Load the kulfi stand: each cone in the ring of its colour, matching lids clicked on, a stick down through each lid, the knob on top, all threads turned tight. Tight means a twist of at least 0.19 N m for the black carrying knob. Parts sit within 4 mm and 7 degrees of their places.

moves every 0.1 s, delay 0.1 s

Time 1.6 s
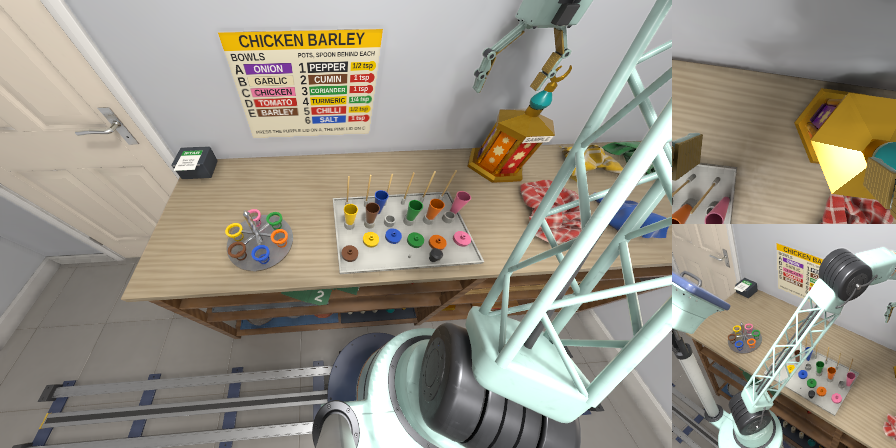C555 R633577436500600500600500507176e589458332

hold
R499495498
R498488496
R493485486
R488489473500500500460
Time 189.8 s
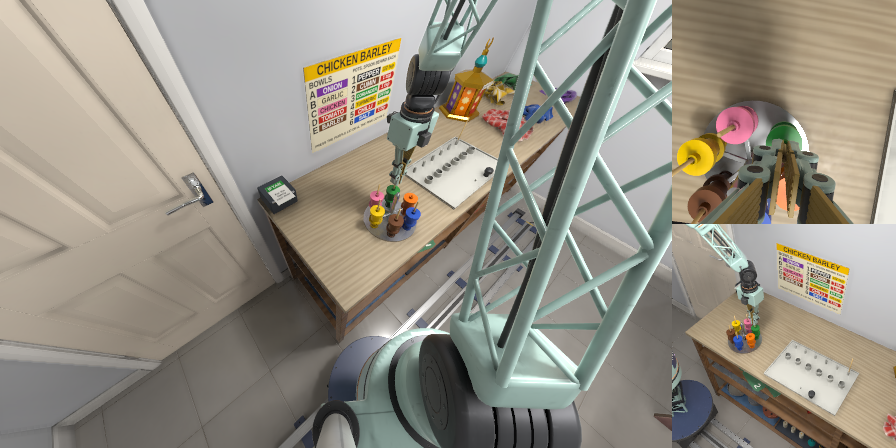C555 R557638402500600500578500563004e555456336

hold
hold
R500500500500500500516
hold
hold
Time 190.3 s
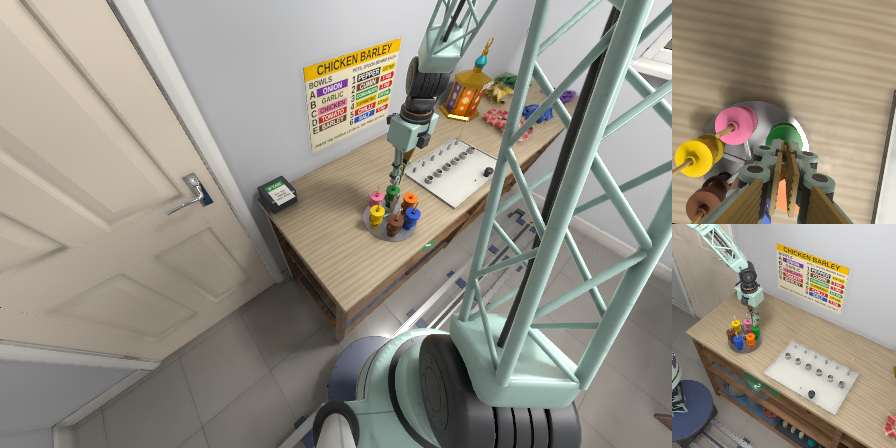C555 R557639402500600500578500563004e555457337

hold
hold
hold
hold
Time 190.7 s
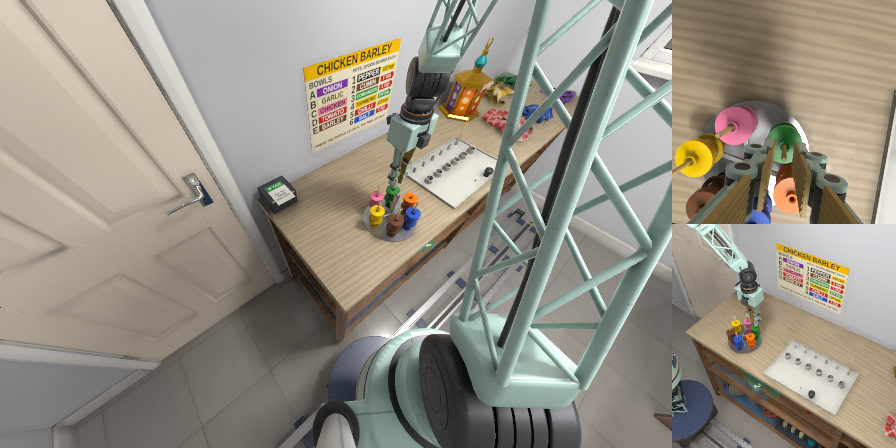C555 R557639402500600500578500563022e555457336

hold
R500491500
R501481501
R506471506
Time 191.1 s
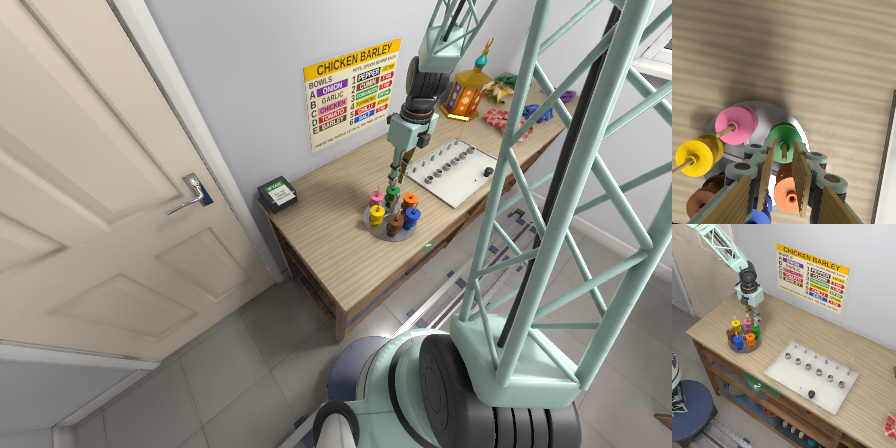C555 R557638402500600500578500563022e555456335

R513469515
R525475527
R534485536
R539493541
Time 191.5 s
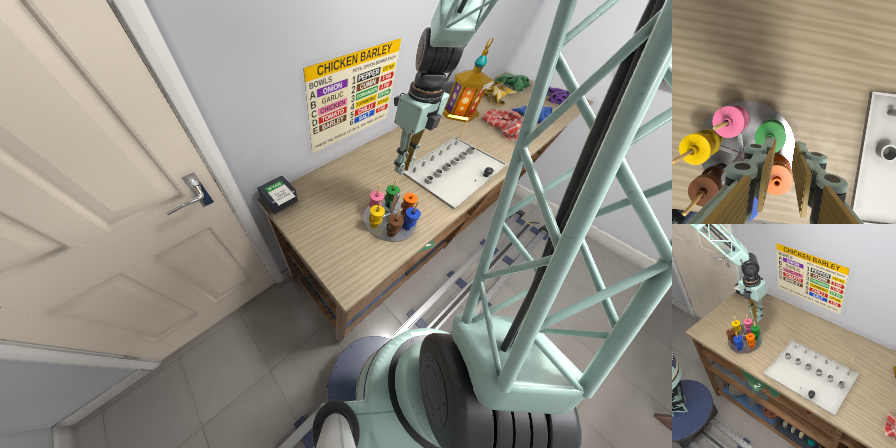C555 R562626409500600500578500563022e558453331

R540496542500500499500
R541498543
R540500543
R540501543
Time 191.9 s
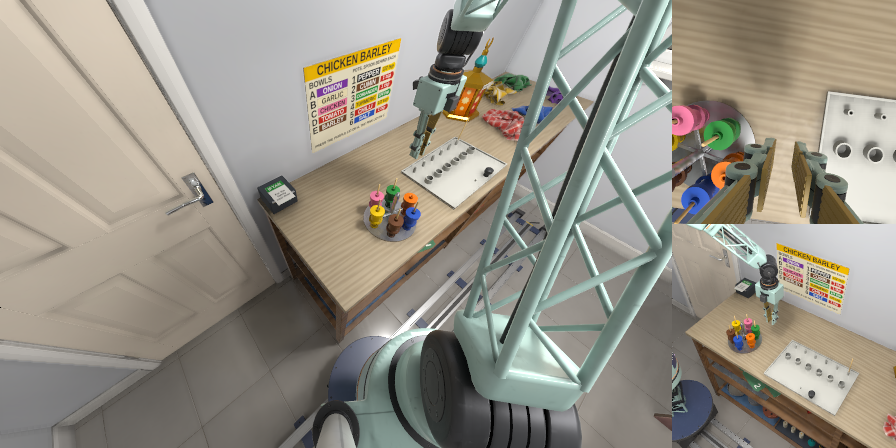C555 R576623424499600499578501563022e567460340

R540502543
R541503543
R541503542
R540503542
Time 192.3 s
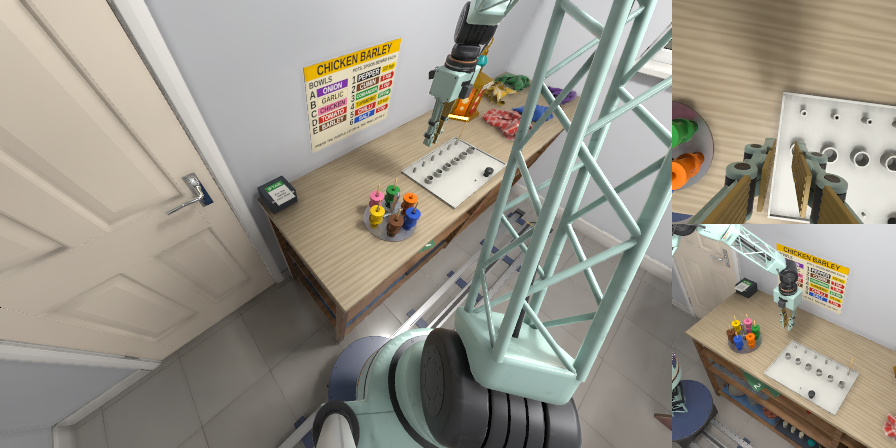C555 R593623442499600498578502563022e576470352

R540504543
R540505543
R540505543
R540504542
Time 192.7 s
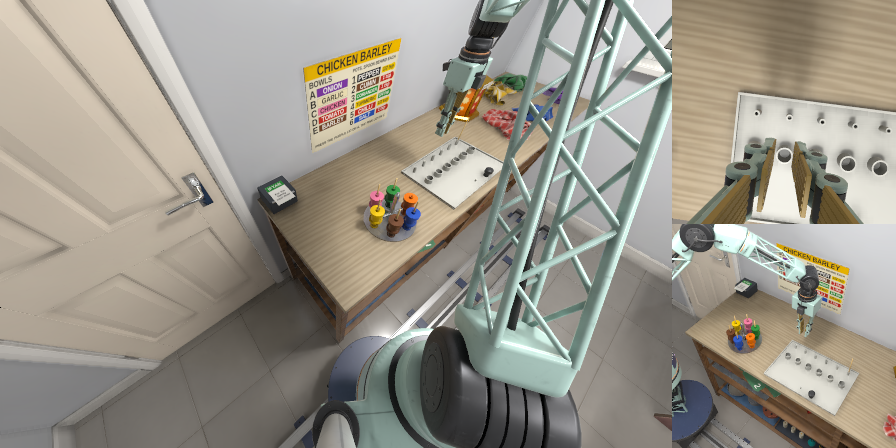C555 R612624462499600498578502563022e585484363

R540505542
R539506542
R538507540
R532507534
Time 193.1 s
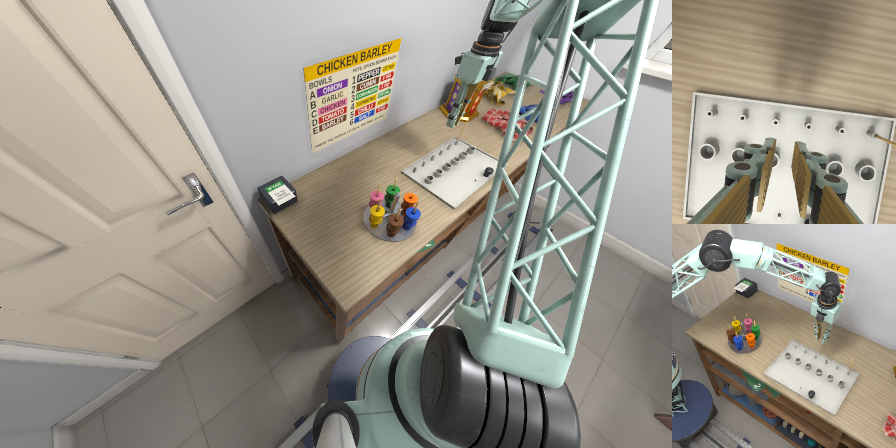C555 R628625480499600498578502563022e595502375

R526507528
R518506520
R512506513
hold
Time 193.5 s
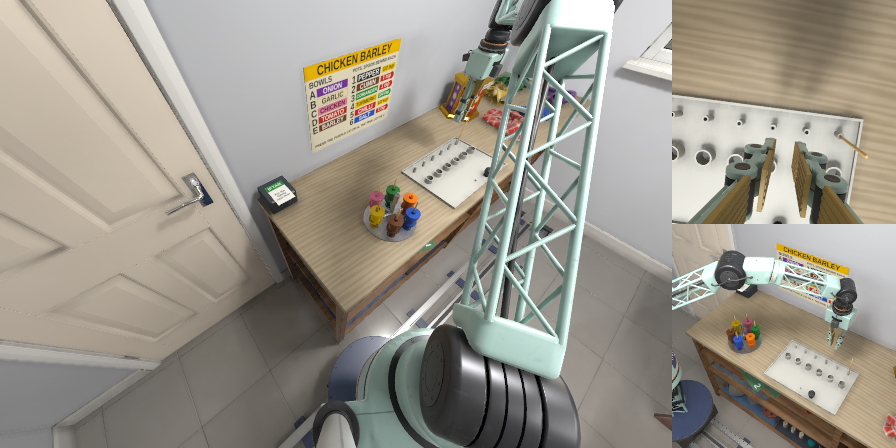C555 R639627492499600498578502563022e601520384

R502502502
hold
hold
hold
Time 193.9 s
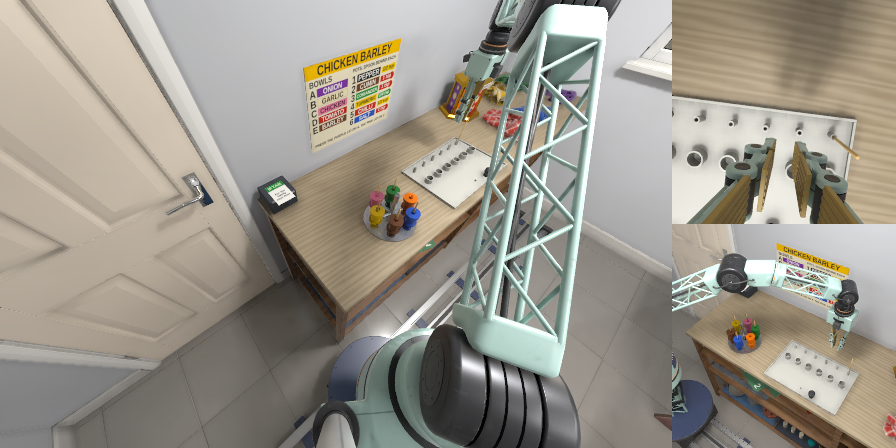C555 R641628494500600500578500563022e602522384

hold
B502496500
B509486500
B519473500
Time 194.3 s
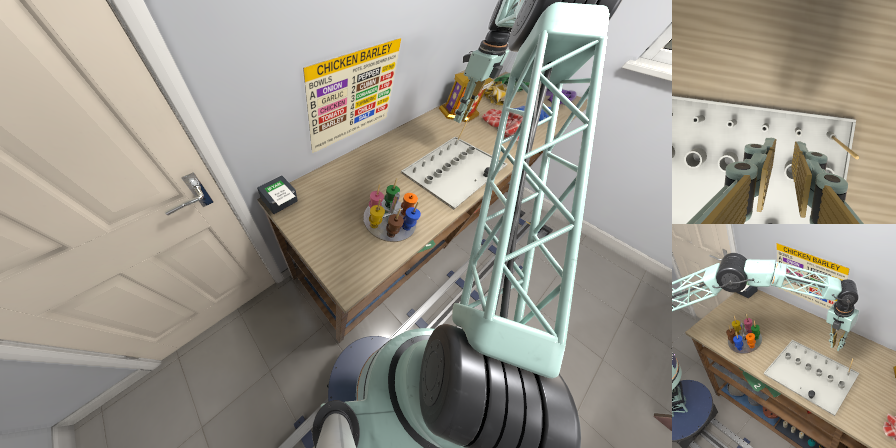C555 R641628494500600500578500563022e602521384

B526463500
B527460500
B524465500
B517476500
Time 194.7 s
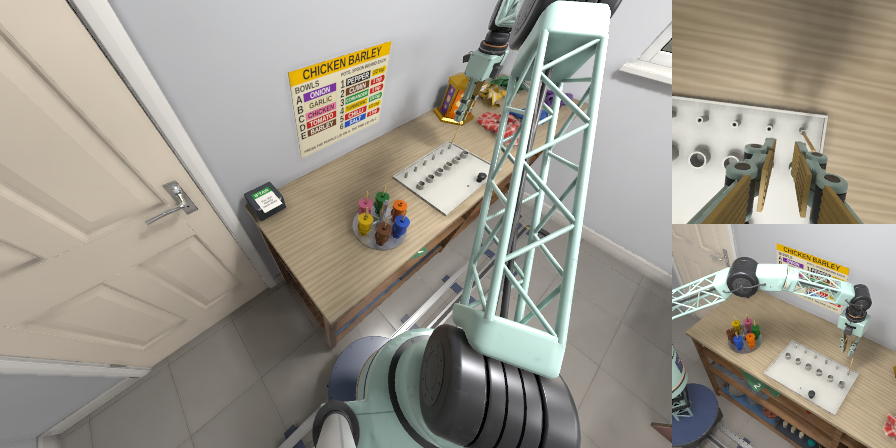C555 R641628494501600500578499563022e602521384

B507489500
hold
hold
hold
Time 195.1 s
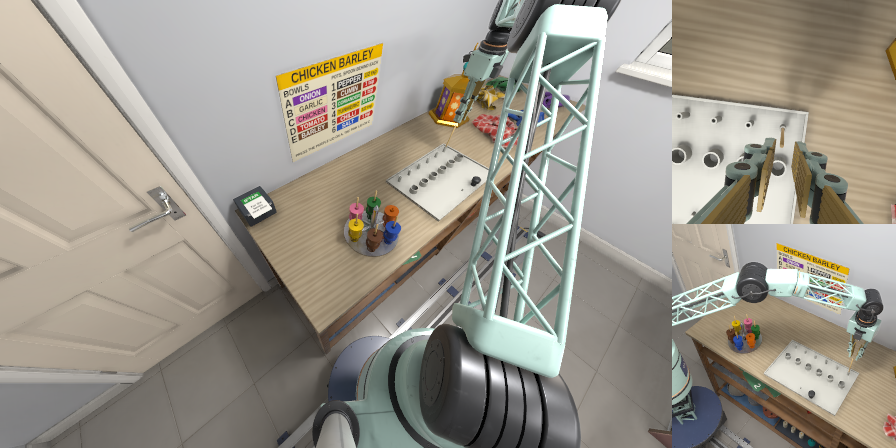C555 R641628494500600500578500563022e602522385

hold
hold
hold
R500508500
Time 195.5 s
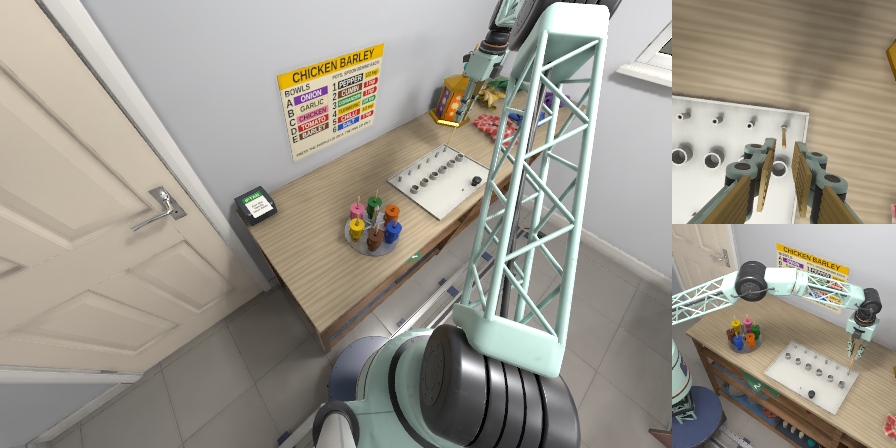C555 R641628494500600500578500563022e602521384

R500517500
R500525500
R500525500
R500519500
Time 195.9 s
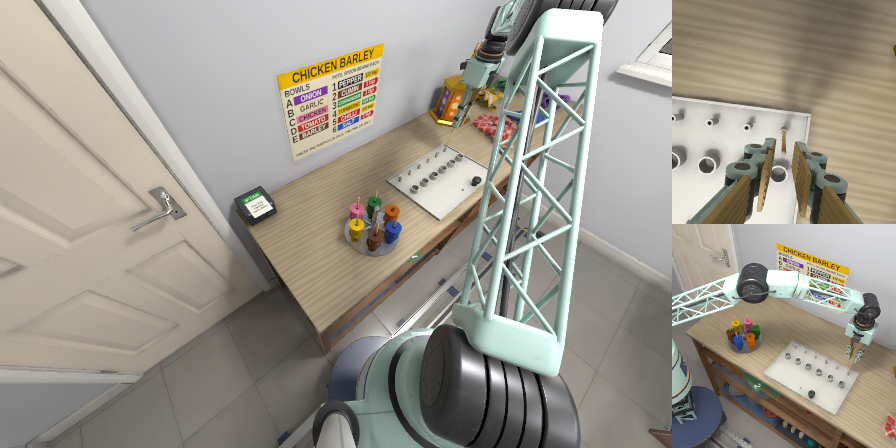C555 R641636493500600500578500563022e602524385

R500512501
R500505500
hold
hold
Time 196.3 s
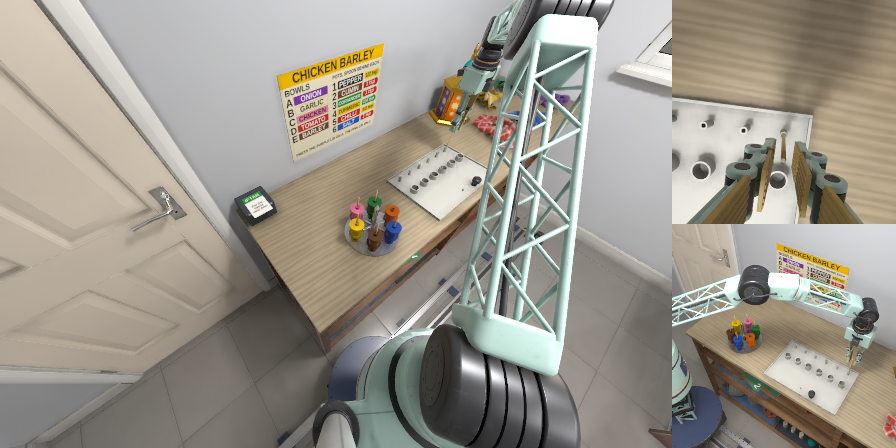C555 R641641494500600500578500563022e602526386

R500500500500500500478
hold
hold
hold
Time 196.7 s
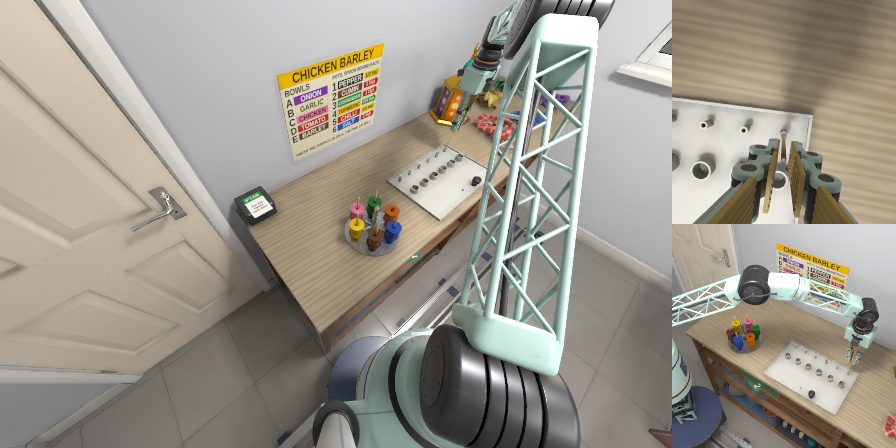C555 R641641494500600500578500563007e602525386

hold
hold
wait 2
R500491500
R500481500
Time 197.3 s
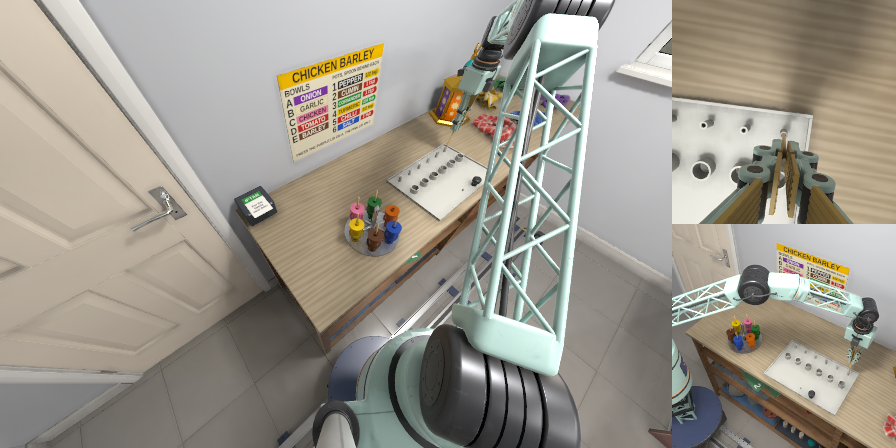C555 R641640494500600500578500563004e602525386

R499469499
R497464496
R488466484
R479474472
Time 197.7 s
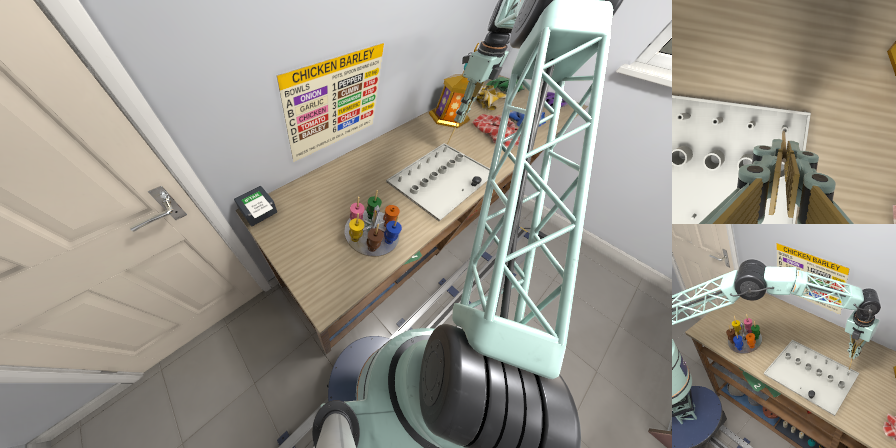C555 R640627492500600500578499563004e601520384

R472480463
R469484459
R468487457
R467490457
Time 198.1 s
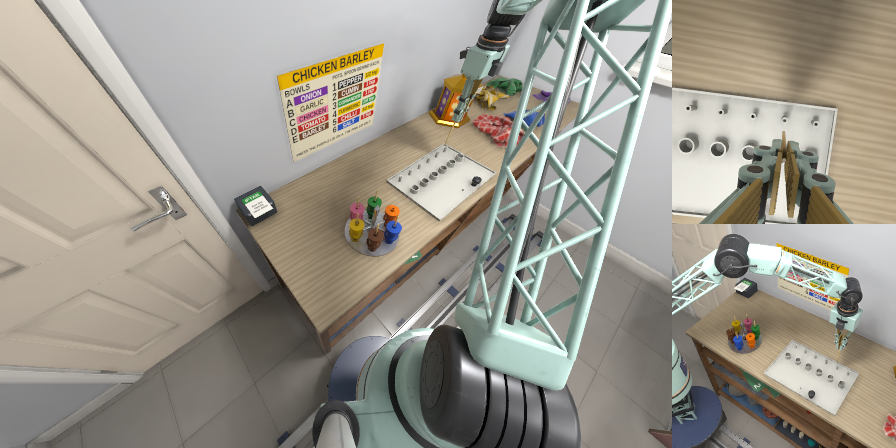C555 R628620476501600502578498563004e594496371

R467491457
R468492458
R468493457
R468494457
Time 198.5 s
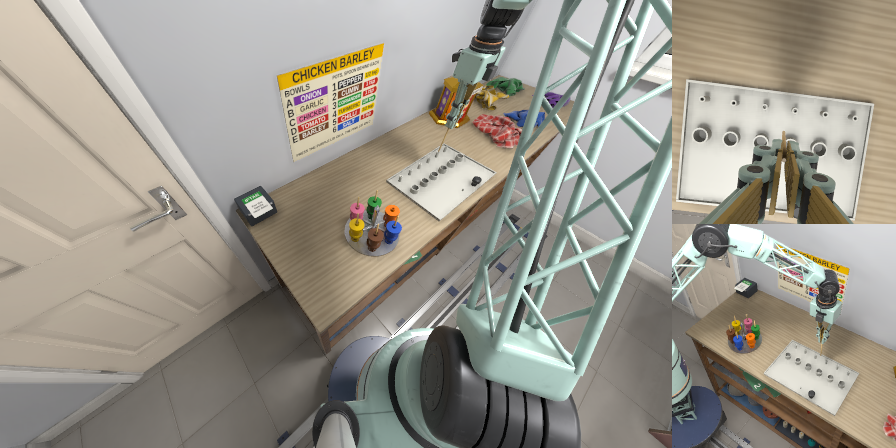C555 R614616458501600502578498563004e585478357

R467495457
R467494458
R467495458
R467495457
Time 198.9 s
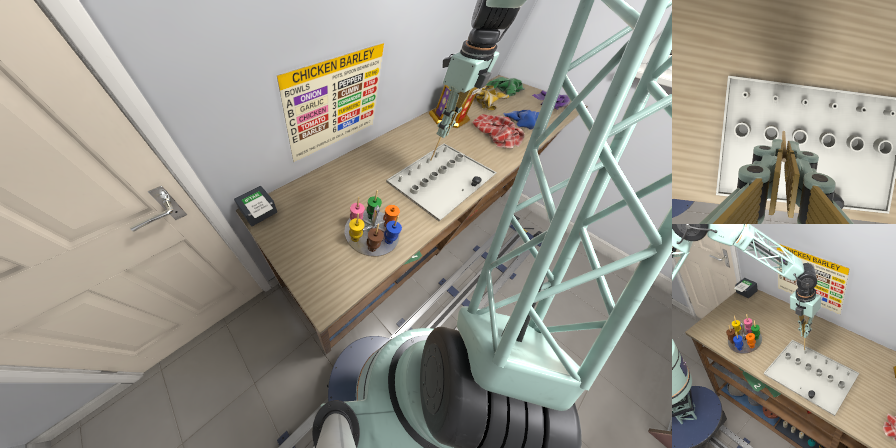C555 R600614439501600502578498562004e577464344

R468496457
R468495457
R467496458
R467496457
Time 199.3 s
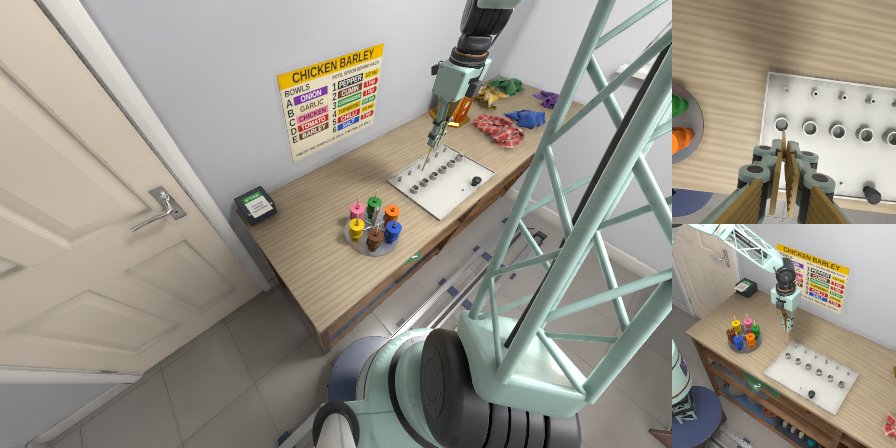C555 R586612420501600502578498562004e569454330

R467496458
R468496458498500502500
R467497458
R467497457
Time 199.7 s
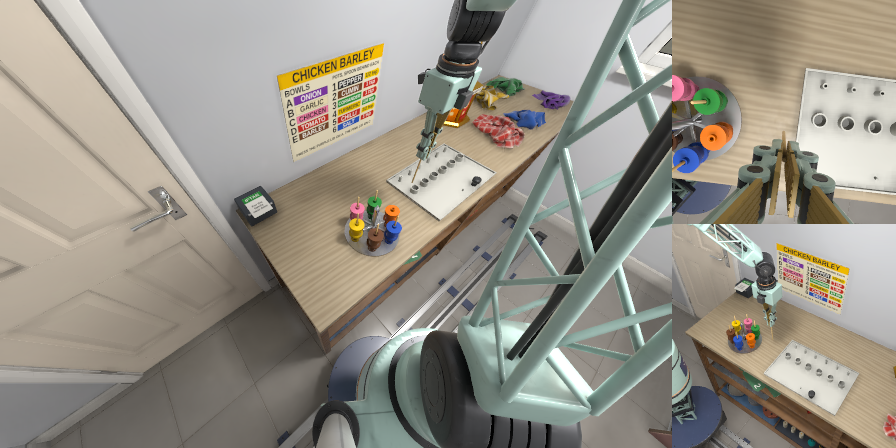C555 R572610402501600502578498562004e562446317

R468497459
R470497461
R474499467
R479500473
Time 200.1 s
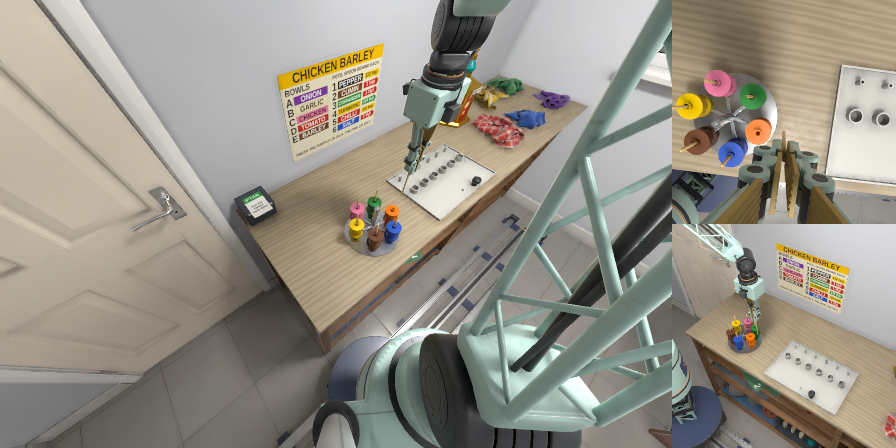C555 R558609384501600502578498563004e555439303

R485502481
R490503488
R495502496
hold
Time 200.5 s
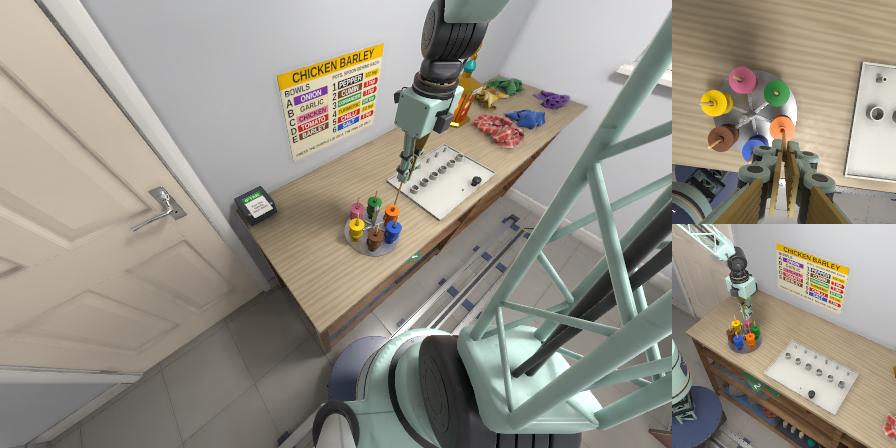C555 R552610376500600501578499563004e553437297

R500500501
hold
R500500500
R500504500
R500509500
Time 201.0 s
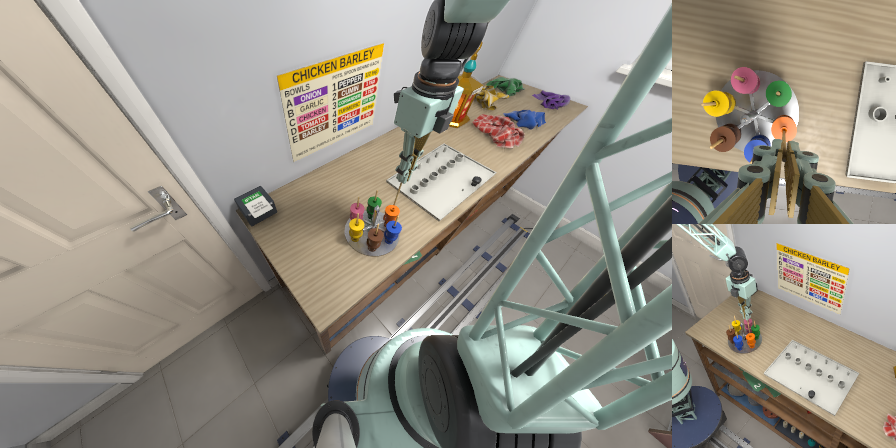C555 R552610376500600500578500563004e553438298

R500512500
R500512500
R500513500
R500514500
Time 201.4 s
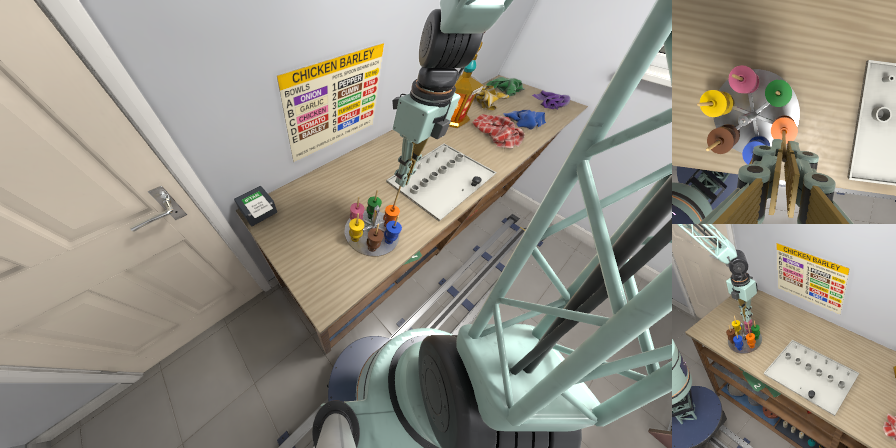C555 R552614377500600500578500563004e553439301

R500518500
R500524500
R500529500
R500530500
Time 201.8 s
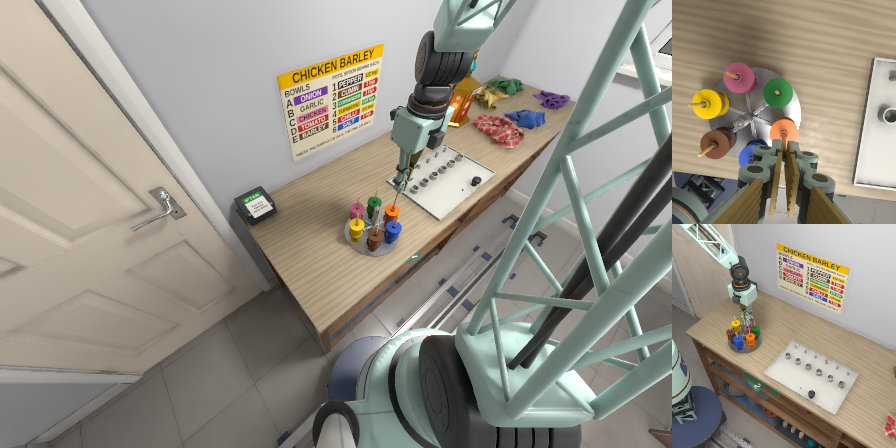C555 R552621377500600500578500563004e553442309

R500529500
R500527500
R500520499
R500514500
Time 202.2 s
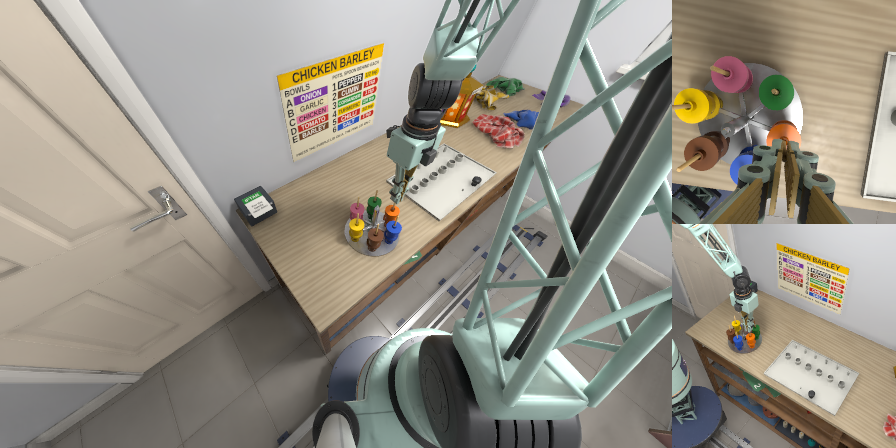C555 R552635377500600499578501563004e553447320

R500506500
hold
hold
R500500500
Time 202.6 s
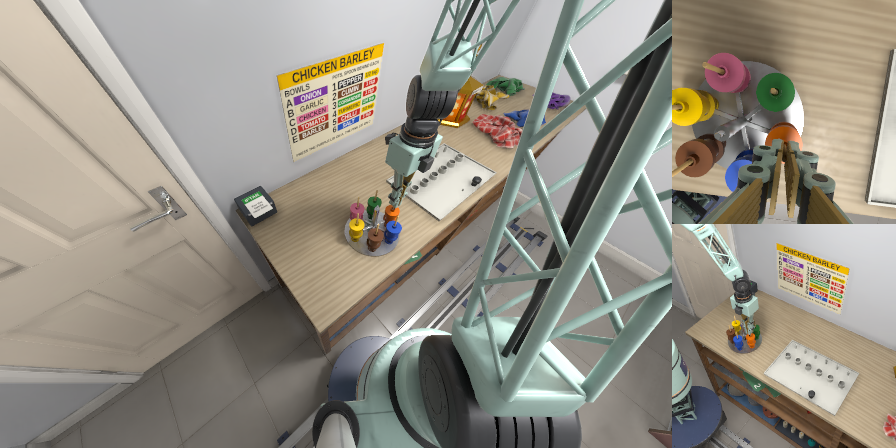C555 R552639376500600500578500563004e553449324

R500501500500500500516
hold
hold
hold
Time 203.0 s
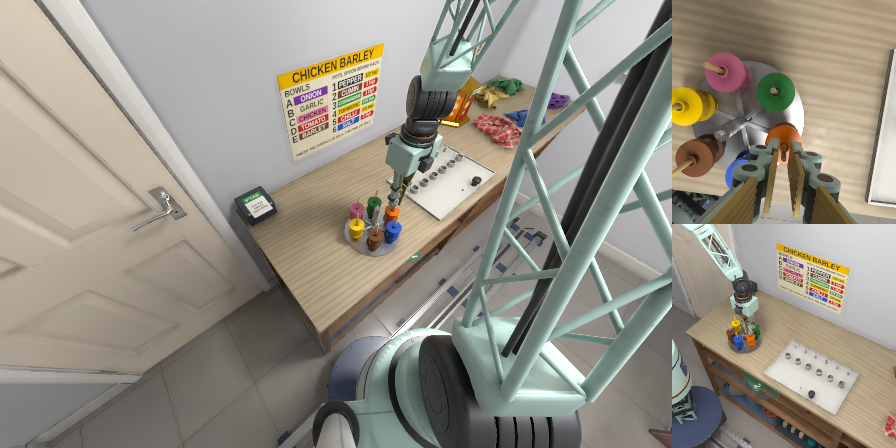C555 R552639376500600500578500563019e553449324

hold
hold
hold
hold
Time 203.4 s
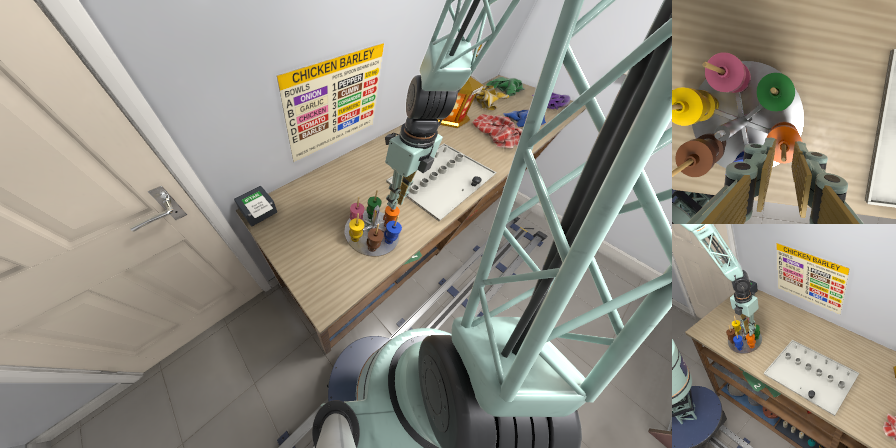C555 R552639376500600500578500563022e553449324

R500490500
R501480501
R508471503500498500500
R518470509500497500500
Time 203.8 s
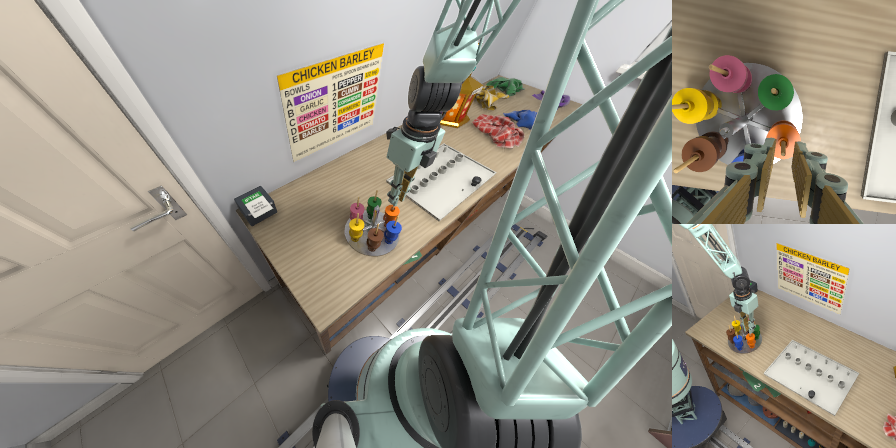C555 R552635377500600500578500563022e553447320

R533480517499496500500
R545494524499494500530
R551506529499494499500
R551508527500494499500
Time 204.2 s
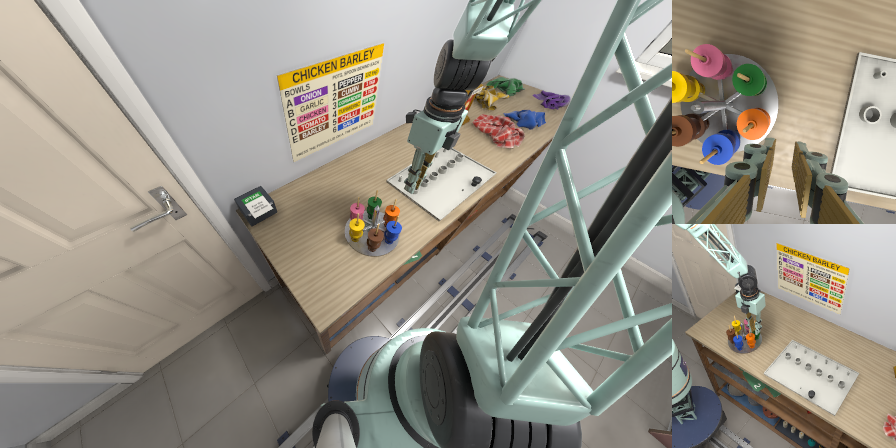C555 R568627385499600500573501569027e559445316

R550511526501494499500
R552514527501494498500
R551515526501494498500
R550516526501493498500
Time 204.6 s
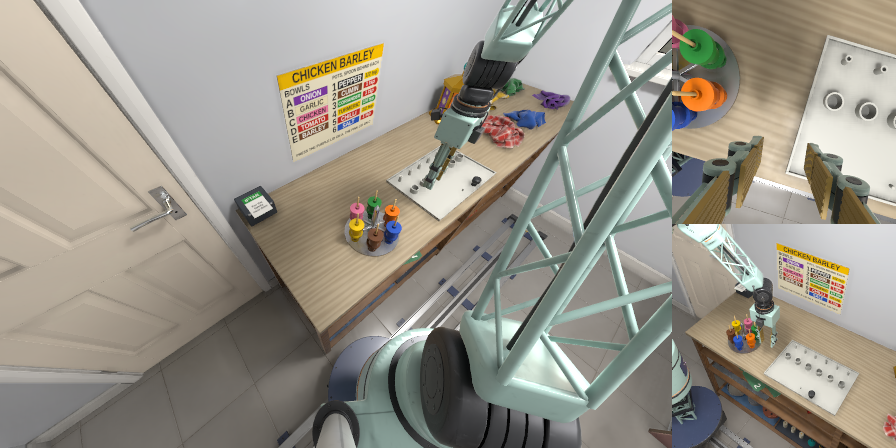C555 R589631396498600499566502575052e572452326

R551516526502493497500
R550517527502494497500
R550517526501494498500
R550518526501494498500
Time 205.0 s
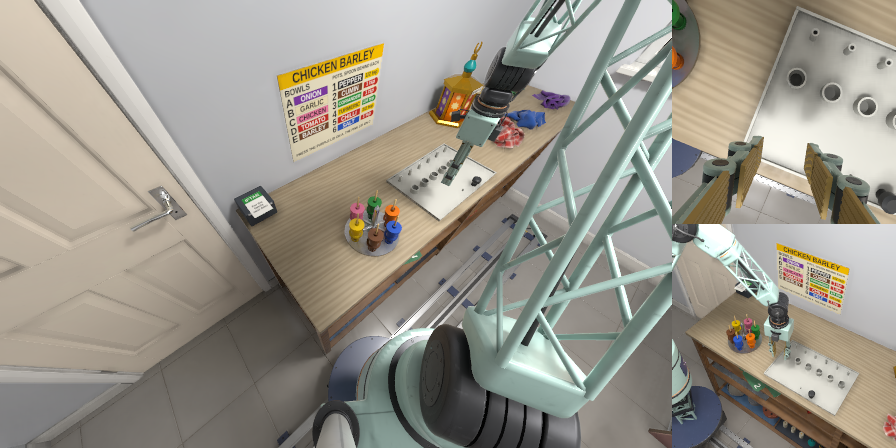C555 R607637406498600499559502580052e584461337

R550518527502494498500
R550518526502494498500
R550519526502494498500
R550519526501494498500
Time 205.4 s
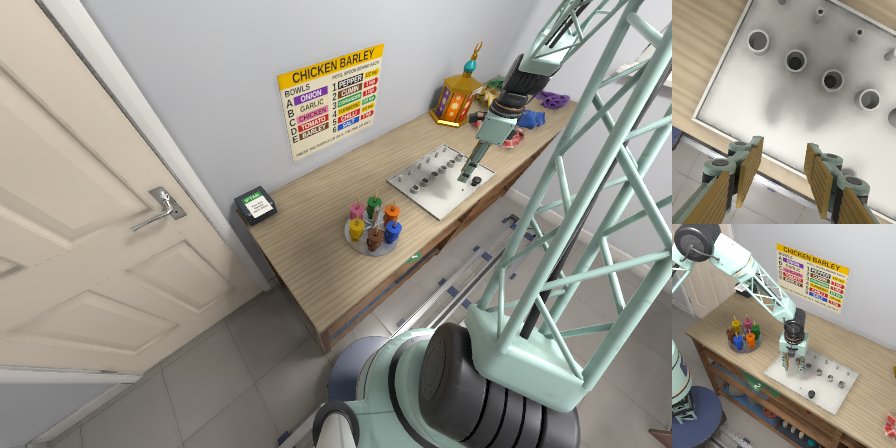C555 R631645419498600499551502586052e598472346

R548519526502494498500
R546519524502494498500
R540517520502495498500
R532515517502496498500
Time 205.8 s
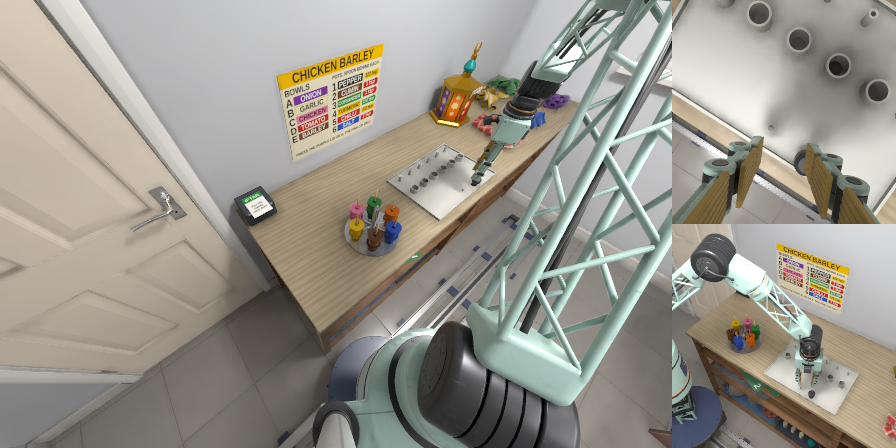C555 R650652429498600499543502590052e610485354

R522512511502497498500
R514509507
R507505503501499498500
hold
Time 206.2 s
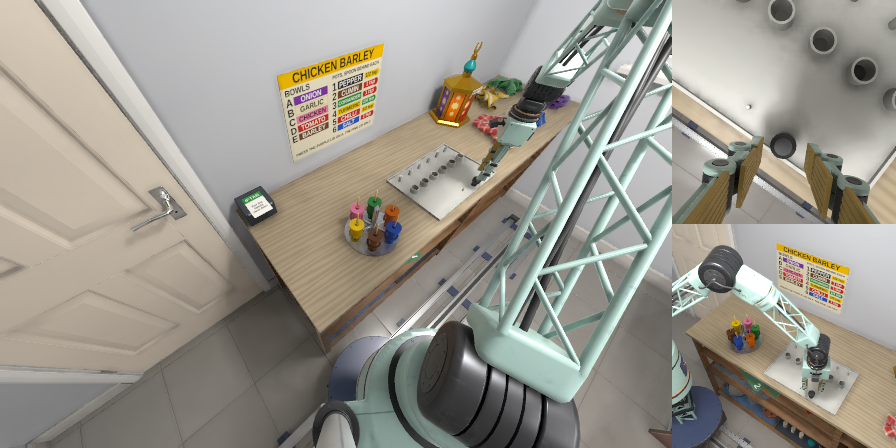C555 R659657434498600499539501592052e616492358

hold
hold
R497506499
R495513498
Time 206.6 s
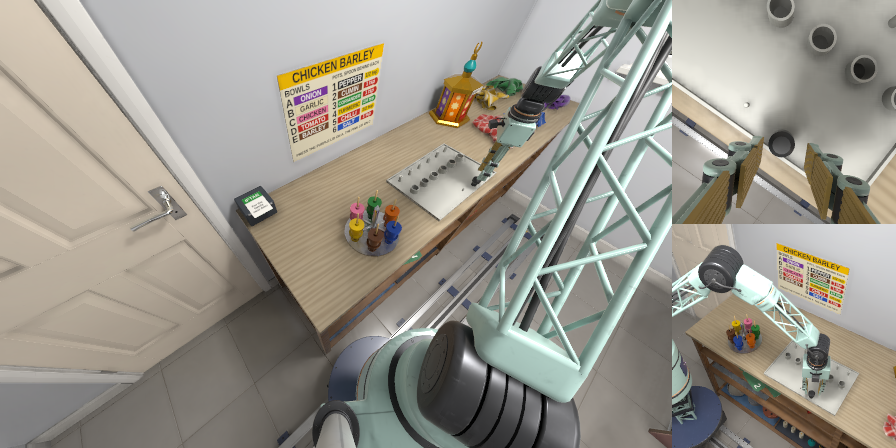C555 R659657434499600500539500592052e616493358

R496518499
R498518499
R500515500
R500510500
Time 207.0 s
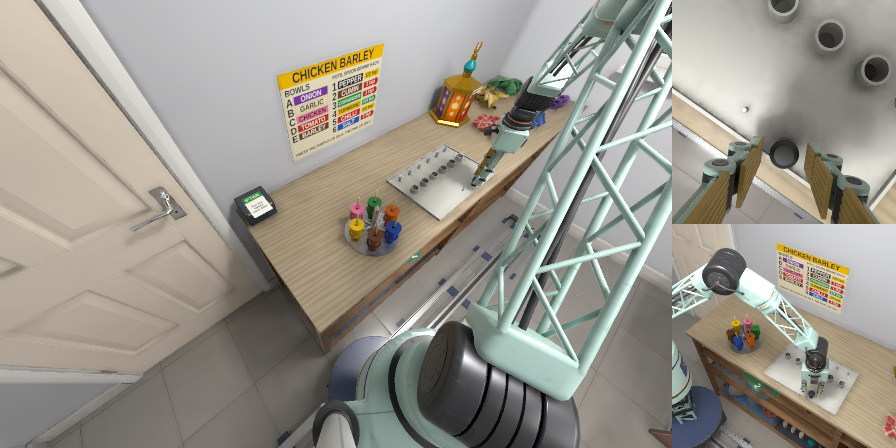C555 R657664433500600500539500592052e617495360

R500505500
hold
hold
R500499500500500500474
hold
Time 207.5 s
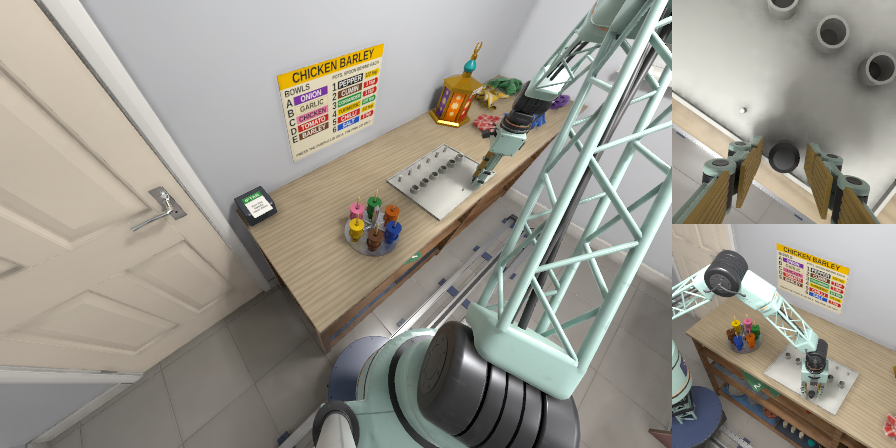C555 R657666433500600500539500592052e617497361

hold
hold
hold
hold
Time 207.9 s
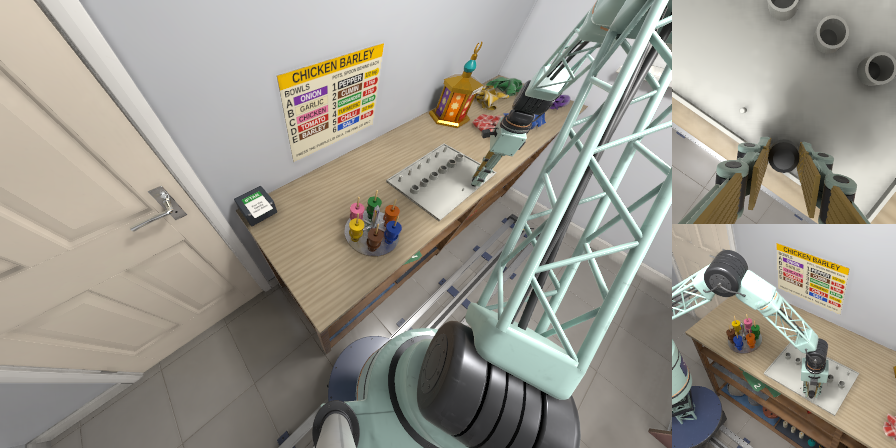C555 R657666433500600500539500592034e617497361

hold
R500500500500500500490
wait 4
R500492500
R499483499500499499500
R491473495500494499500
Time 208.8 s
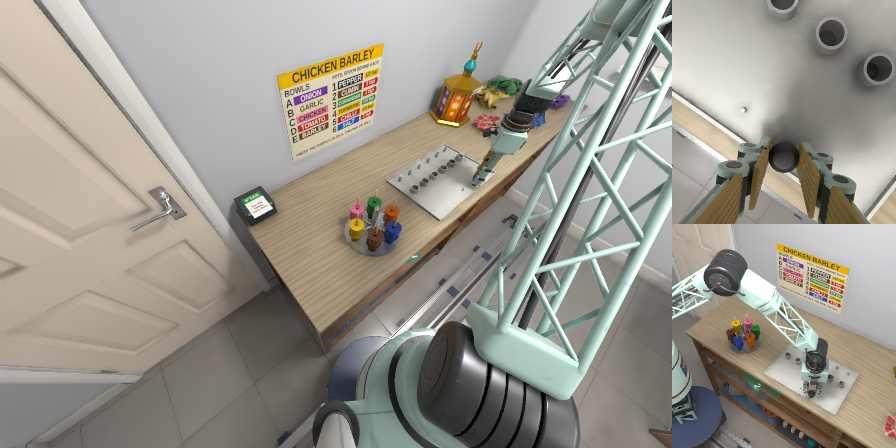C555 R657664433500600500539500592033e617496361

R481471490500489500500
R470472485500485500500
R463476481499483501500
R459480479498482501500
